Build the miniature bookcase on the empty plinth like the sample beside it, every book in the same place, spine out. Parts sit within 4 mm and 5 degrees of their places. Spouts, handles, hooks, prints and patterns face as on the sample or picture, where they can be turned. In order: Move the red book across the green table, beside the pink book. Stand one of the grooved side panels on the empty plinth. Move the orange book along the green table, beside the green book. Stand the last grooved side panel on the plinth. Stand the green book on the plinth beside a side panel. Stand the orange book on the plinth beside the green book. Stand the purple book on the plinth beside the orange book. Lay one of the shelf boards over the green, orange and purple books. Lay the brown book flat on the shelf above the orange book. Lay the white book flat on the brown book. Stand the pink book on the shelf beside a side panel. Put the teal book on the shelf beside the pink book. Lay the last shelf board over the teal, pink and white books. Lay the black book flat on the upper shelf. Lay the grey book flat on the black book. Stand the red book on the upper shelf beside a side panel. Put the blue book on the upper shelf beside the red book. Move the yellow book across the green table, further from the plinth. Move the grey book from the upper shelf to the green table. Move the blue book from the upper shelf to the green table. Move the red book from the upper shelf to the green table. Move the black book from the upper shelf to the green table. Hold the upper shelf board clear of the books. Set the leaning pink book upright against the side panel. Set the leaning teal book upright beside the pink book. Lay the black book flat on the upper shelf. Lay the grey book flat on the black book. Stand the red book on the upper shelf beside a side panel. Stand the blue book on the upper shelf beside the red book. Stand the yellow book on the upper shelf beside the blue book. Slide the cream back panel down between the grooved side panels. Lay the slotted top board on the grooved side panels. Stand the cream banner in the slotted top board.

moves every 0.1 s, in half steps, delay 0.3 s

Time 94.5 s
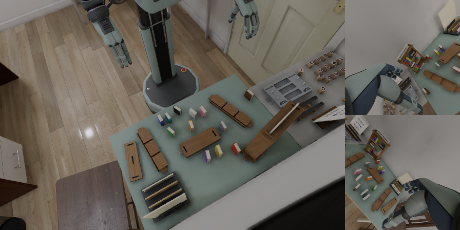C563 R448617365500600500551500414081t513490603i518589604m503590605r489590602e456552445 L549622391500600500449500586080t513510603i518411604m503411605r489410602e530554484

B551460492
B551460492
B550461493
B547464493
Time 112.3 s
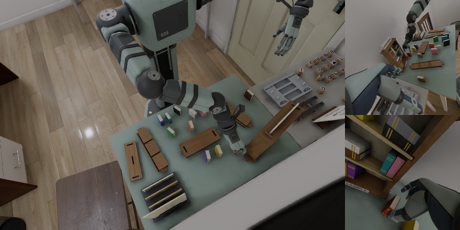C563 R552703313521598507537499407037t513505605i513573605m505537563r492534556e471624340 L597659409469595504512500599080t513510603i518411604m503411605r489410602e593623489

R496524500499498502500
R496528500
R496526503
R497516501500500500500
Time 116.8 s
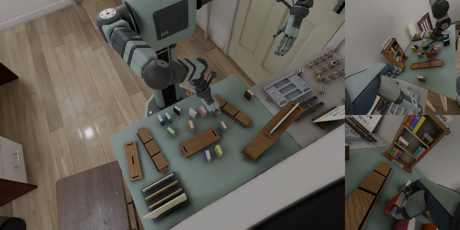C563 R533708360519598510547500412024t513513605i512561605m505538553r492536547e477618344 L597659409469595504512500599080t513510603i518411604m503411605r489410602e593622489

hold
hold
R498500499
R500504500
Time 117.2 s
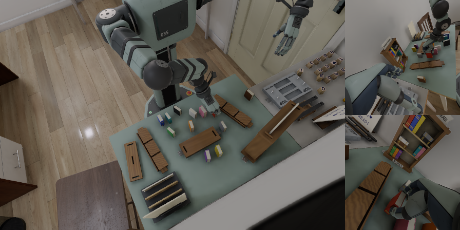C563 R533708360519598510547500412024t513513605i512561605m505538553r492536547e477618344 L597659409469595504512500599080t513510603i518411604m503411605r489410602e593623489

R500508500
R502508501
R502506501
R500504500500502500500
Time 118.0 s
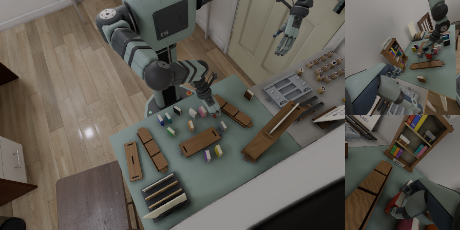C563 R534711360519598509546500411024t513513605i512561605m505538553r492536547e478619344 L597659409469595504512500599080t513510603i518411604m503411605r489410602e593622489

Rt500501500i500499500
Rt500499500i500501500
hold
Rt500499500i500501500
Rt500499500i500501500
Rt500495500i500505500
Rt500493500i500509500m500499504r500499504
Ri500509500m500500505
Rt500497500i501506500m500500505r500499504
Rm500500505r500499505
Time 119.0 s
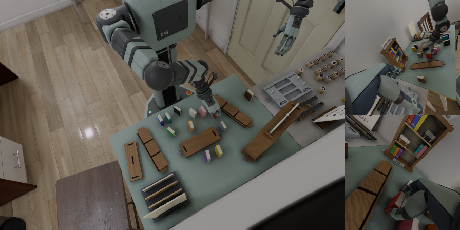C563 R534711360519598509546500411029t512510605i512565605m505538553r492536547e478619344 L597659409469595504512500599080t513510603i518411604m503411605r489410602e593622489

Rm500499504
R497492501t500501500m500499504r500499504
R497482501
R492474498500502500500m500500501
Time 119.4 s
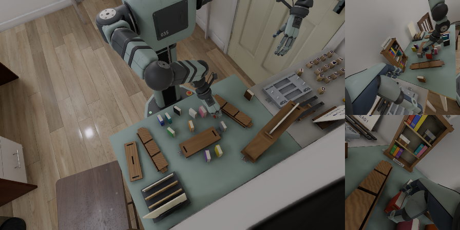C563 R534711360519598509546500411038t512504605i512573605m505537558r492535551e478619344 L597659409469595504512500599080t513510603i518411604m503411605r489410602e593622489

R481472490501508503500
R460476481503518506500
R437482469505530507500
R417486456508540511500e487454495
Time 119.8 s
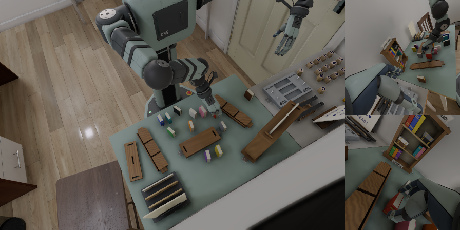C563 R533707360519598509546500411037t512505605i513574605m505536562r492534555e478617344 L597659409469595504512500599080t513510603i518411604m503411605r489410602e593622489

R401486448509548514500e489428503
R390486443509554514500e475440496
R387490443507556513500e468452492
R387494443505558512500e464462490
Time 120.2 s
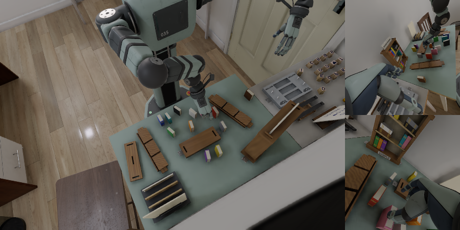C563 R521704353515598510526506404037t512505605i513574605m505536562r492534555e474611342 L597659409469595504512500599080t513510603i518411604m503411605r489410602e593622489

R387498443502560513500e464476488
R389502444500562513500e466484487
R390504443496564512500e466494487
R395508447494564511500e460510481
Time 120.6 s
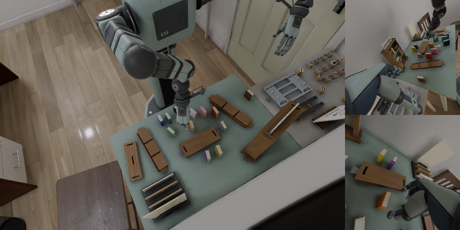C563 R497702340510599511483512402037t512505605i513574605m505536562r492534555e467599341 L596659409469595504512500599080t513510603i518411604m503411605r489410602e593623489

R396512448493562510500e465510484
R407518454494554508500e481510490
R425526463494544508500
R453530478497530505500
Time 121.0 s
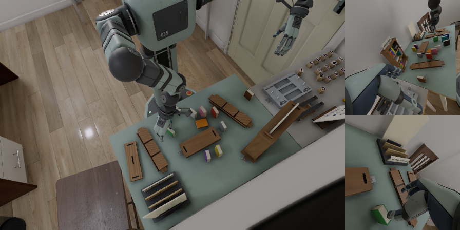C563 R473703327506600505438508422037t512505605i513574605m505536562r492534555e458598337 L597659409469595504512500599080t513510603i518411604m503411605r489410602e593623489

R476530490499514502500
R490522497499504502500
hold
hold
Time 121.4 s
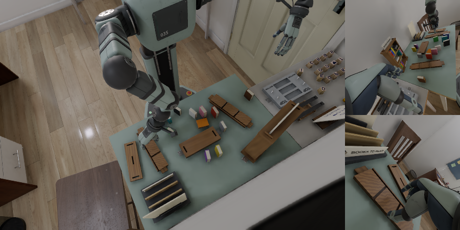C563 R457708319501600500416501447037t512505605i513574605m505536562r492534555e455602334 L596659409469595504512500599080t513510603i518411604m503411605r489410602e593623489

hold
hold
hold
hold
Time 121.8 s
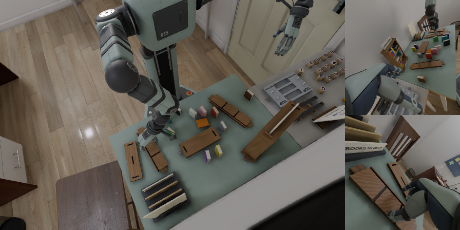C563 R456711318500600500414500448037t512505605i513574605m505536562r492534555e455605334 L597659409469595504512500599080t513510603i518411604m503411605r489410602e593623489

hold
R499500502
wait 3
Rt500499500i500501500m500500501
Rt500496500i501505500m500501509
Rt500491500i504510500m499512529
Rt500487499i505513499m499531539
Rt500488498i505508499m500549532
Ri504506499m501539516
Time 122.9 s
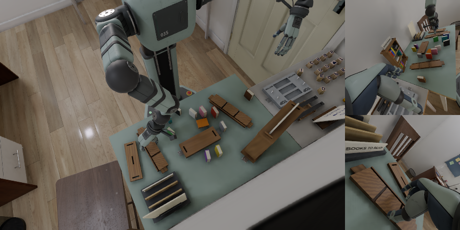C563 R456711318500600500415500448038t512505605i513574605m505536563r492534555e455605334 L597659409469595504512500599080t513510603i518411604m503411605r489410602e593623489

Rm501524502
Rm501511500
hold
hold
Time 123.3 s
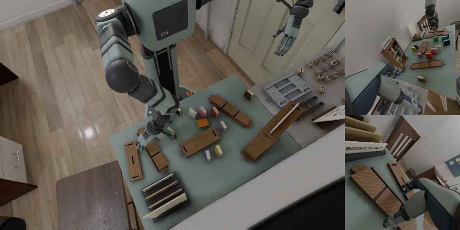C563 R456711318500600500415500448075t512492604i518586605m504572605r492534555e455605334 L597659409469595504512500599080t513510603i518411604m503411605r489410602e593623489

hold
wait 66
R498508499
R498518499
R498526499
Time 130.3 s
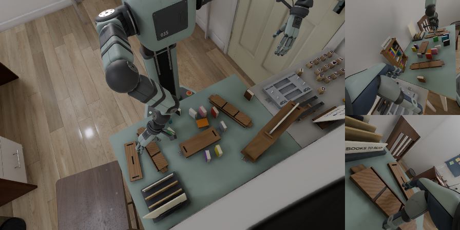C563 R456711318500600500415500448081t512490603i520589604m505589606r492534555e455605334 L597659409469595504512500599080t513510603i518411604m503411605r489410602e593623489

R498532499
R500528500498500499500
R499522502
hold
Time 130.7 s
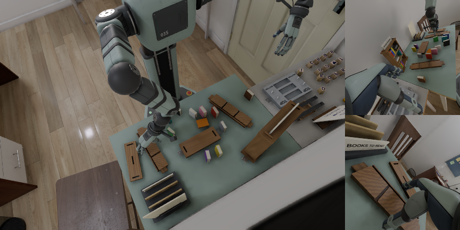C563 R456714318500600500415500448081t512490603i520589604m505589606r492534555e456608334 L597659409469595504512500599080t513510603i518411604m503411605r489410602e593623489

R497502501
hold
hold
hold
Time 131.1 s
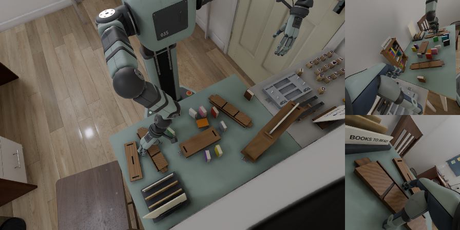C563 R457720318501600500415500448081t512490603i520589604m505589606r492534555e458612334 L597659409469595504512500599080t513510603i518411604m503411605r489410602e593623489

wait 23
Rt500508502i500498501m500498500
Rt500511502i500495501m500495500
hold
Ri500495500m500496499
Rt500504500i500495500m500496500
Ri500495500m500495500
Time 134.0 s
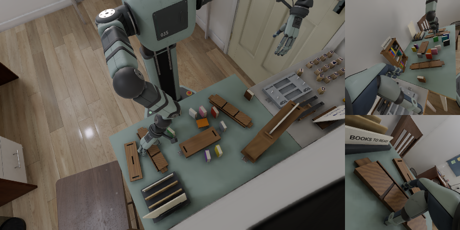C563 R457720318501600499415500448080t512495604i520587605m505587606r492534555e458612334 L597659409469595504512500599080t513510603i518411604m503411605r489410602e593623489

Rt500503500i500495500m500495500
Rt500504500i500495500m500495500
Rt500504500i500495500m500495500
Ri500495500m500495500
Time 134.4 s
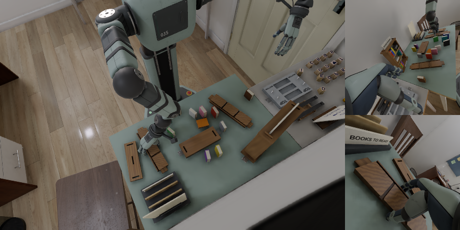C563 R457720318501600499415500448067t512502605i520580605m505582605r492534555e458612334 L597659409469595504512500599080t513510603i518411604m503411605r489410602e593623489

Rt500503500i500495500m500495500
Rt500503500i500495500m500495500
Rt500499500i501500500m500495500
Ri500499500m500499500
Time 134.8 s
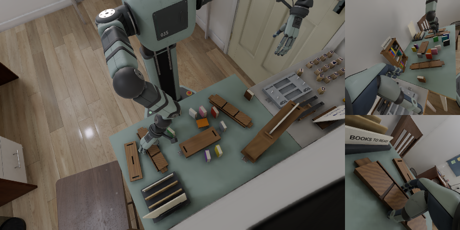C563 R457720318501600499415500448056t512506605i520574605m505575605r492534555e458612334 L597659409469595504512500599080t513510603i518411604m503411605r489410602e593623489

Rt501510500i500495500m500496500r500500499
Rt501522498i499490500m500492499r500500497
Rt502528496i499487499m500488498
hold
R497496501t502527495i499485498m500487497r500500498
R497486501r500500498
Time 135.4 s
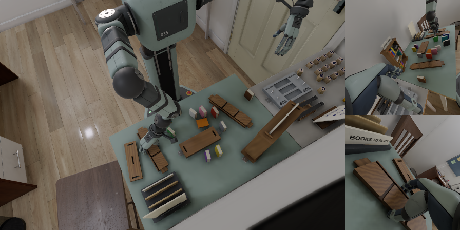C563 R457720318501600499415500448053t513506605i520572605m505572605r492534555e458612334 L597659409469595504512500599080t513510603i518411604m503411605r489410602e593623489

R497474501r500500498
R501464503499498497500r500500498
R507456504497496492500
R522450505493490483500r500500498
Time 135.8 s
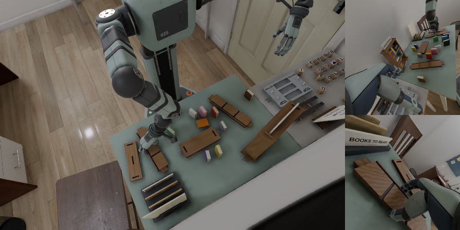C563 R457718318501600499415500448051t513507605i520571605m506571605r492534551e457611334 L597659409469595504512500599080t513510603i518411604m503411605r489410602e593623489

R537444506490482472500
R552434509485476463500
R563426513483472455500i499486499r500501499
R573424511481468450500e433450508
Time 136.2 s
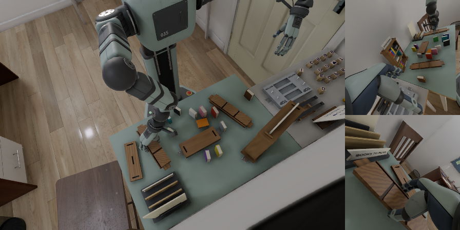C563 R461708318510599496418506443051t513507605i520571605m506571605r492534549e454602334 L597659409469595504512500599080t513510603i518411604m503411605r489410602e593623489

R577428509482466448500
R580436506482464448500
R583442505480462447500r500501499
R580452503481464450500
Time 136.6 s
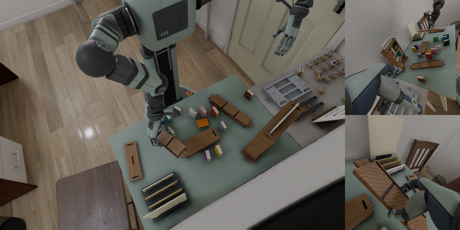C563 R477692320545589490438522425051t512507605i520571605m506571605r492535548e443589336 L597659409469595504512500599080t513510603i518411604m503411605r489410602e593623489

R576458501485466451500
R567470501486468457500e405590496
R564476502486468459500e428604496
R563484506486466457500
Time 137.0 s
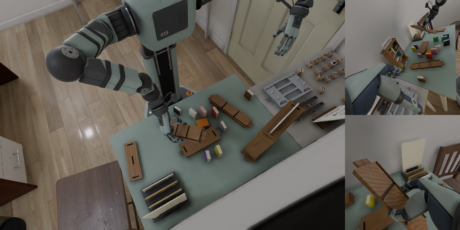C563 R496679322577564496472528408051t512508605i520571605m506571605r492535547e422591336 L597659409469595504512500599080t513510603i518411604m503411605r489410602e593623489

R566494512485462451500
R569506520484458449500e549586480
R567522528486456450500
R556534531487460455500
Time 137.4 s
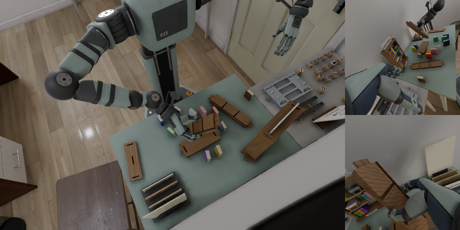C563 R510674323591541510500524403051t512508605i520571605m506571605r492536547e408611335 L596659409469595504512500599080t513510603i518411604m503411605r489410602e593623489

R542540531490466463500
R528538524493476474500
R515532515496488487500
R503522506498496495500
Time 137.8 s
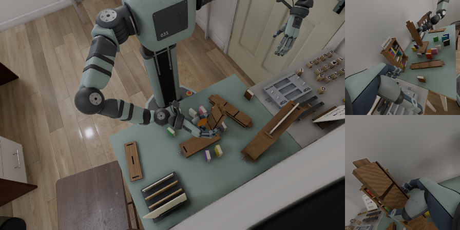C563 R525677329592507539538505408051t512508605i520571605m506571605r492536547e420630332 L597659409469595504512500599080t513510603i518411604m503411605r489410602e593623489

hold
hold
hold
hold
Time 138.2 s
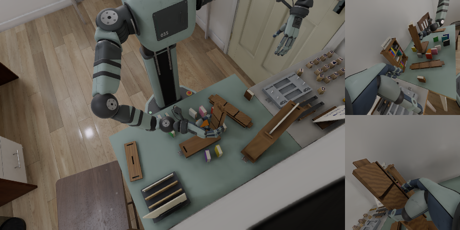C563 R528683332589499546546499411051t512507605i520571605m506571605r492536547e428641333 L597659409469595504512500599080t513510603i518411604m503411605r489410602e593623489

hold
Rt501513500i497492500m497493500r500501500
Rt502516500m497493501
Ri498492500
hold
Rt501516500
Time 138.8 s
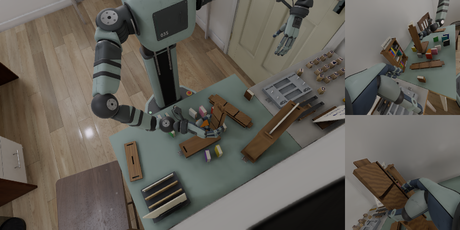C563 R529683332589500546546499411051t512507605i520571605m505571605r492536547e428641333 L597659409469595504512500599080t513510603i518411604m503411605r489410602e593623489

Rt500516500i499491500
Rm499493500
hold
hold
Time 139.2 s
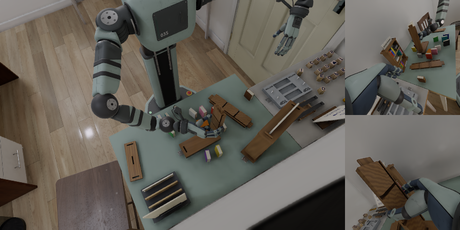C563 R529683332589500546546499411052t512507606i518572606m503571607r492536547e428641333 L597659409469595504512500599080t513510603i518411604m503411605r489410602e593623489

R497500501495500502500
R498500499492500503500
R498498499495500502500
hold
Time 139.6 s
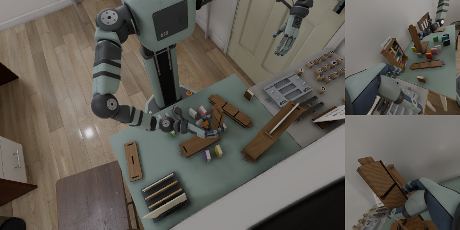C563 R529683332589500546546499411052t512507606i517572606m501571607r492536547e428641333 L597659409469595504512500599080t513510603i518411604m503411605r489410602e593623489

hold
hold
hold
hold
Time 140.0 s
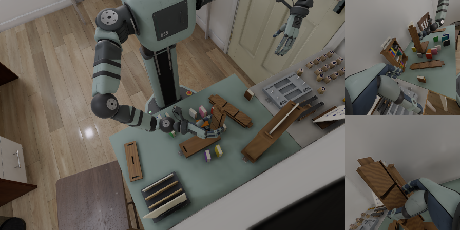C563 R529684332589503546546496411052t512507606i517572606m501571607r492536547e428640333 L597659409469595504512500599080t513510603i518411604m503411605r489410602e593623489

hold
R496496503
hold
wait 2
R497500501497498501500
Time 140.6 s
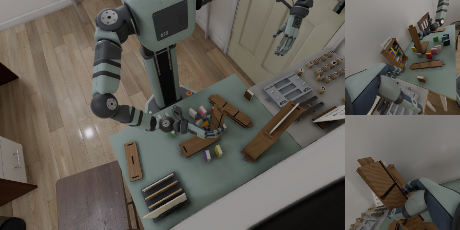C563 R528683332589503546546496411052t512507606i517572606m501571607r492536547e428640333 L597659409469595504512500599080t513510603i518411604m503411605r489410602e593623489

R496500503496498503500
hold
hold
R497500501
R497504501
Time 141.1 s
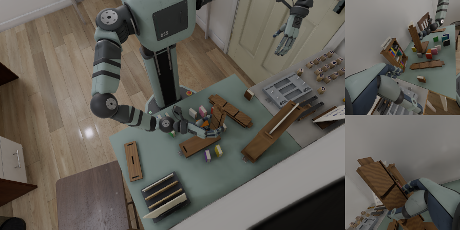C563 R528684332588505547547495412052t512507606i517572606m501571607r492536547e428640333 L597659409469595504512500599080t513510603i518411604m503411605r489410602e593623489

R497506501
R497506501
R497506501
R497506501
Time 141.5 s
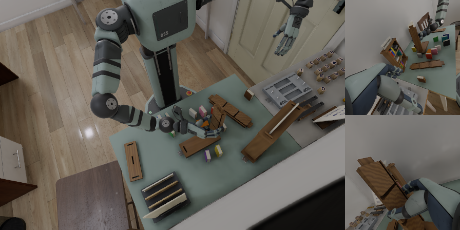C563 R528685332588505547547495412052t512507606i517572606m501571607r492536547e428640333 L597659409469595504512500599080t513510603i518411604m503411605r489410602e593623489

hold
hold
hold
hold
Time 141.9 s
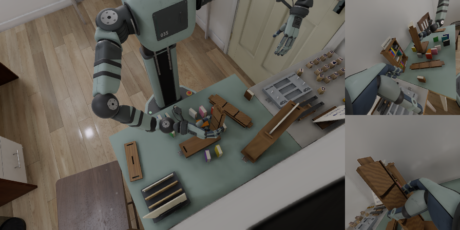C563 R528685332588504547547495412052t512507606i517572606m502571607r492536547e429641333 L596659409469595504512500599080t513510603i518411604m503411605r489410602e593623489

hold
Lt504498501i500498499
Lt528480501i501489495m500493499r500498499
Lt548454491i503481490m500482495r499490496
Lt546432474i504472480m500473490r497480490
Lt516424461m500473487r497477486
Lt489441466m500481488r497479485
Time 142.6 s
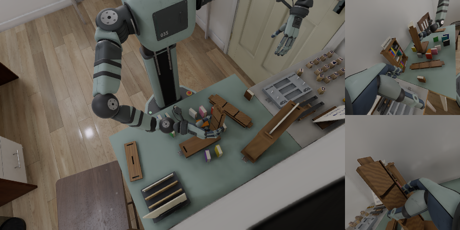C563 R528686332588505547547495412052t512507606i517572606m502571607r492536547e429641333 L597659409469595504512500599080t528502605i518406602m503407605r489409602e593623489

Lm500490492r498487489
Li501496495m500493493r499493493
Lt493495498
L493498496
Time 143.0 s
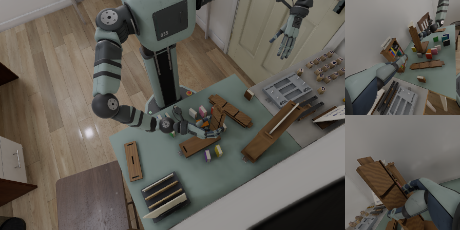C563 R528686332588505547547495412052t512507606i517572606m502571607r492536547e429641333 L596659409469595504512500599033t562427570i521385588m503378593r486385589e593623489

L485500485498498499500
L470500466495496497500t499499499
L452500445489496494500
L437502426486494493500
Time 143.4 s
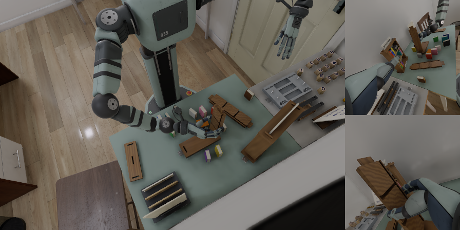C563 R528686332588505547547495412052t512507606i517572606m502571607r492536547e429641333 L596659409469595504512500599023t548413563i522383586m503372586r485379582e593623488

L425504411483490493500
L418504403483490493500
L415504404483488493500
L415504404482486491500
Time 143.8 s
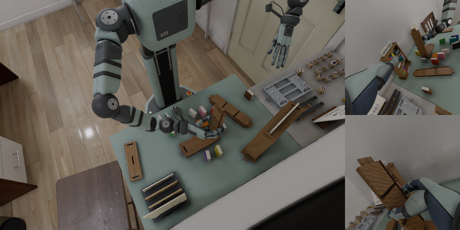C563 R528686332588505547547495412052t512507606i517572606m502571607r492536547e429641333 L585660395473596495508507599023t547413562i522383586m503371586r485378582e594622487

L413504403482486491500
L415502404482486491500
L415502404481484488500
L414502405482482486500e481450330
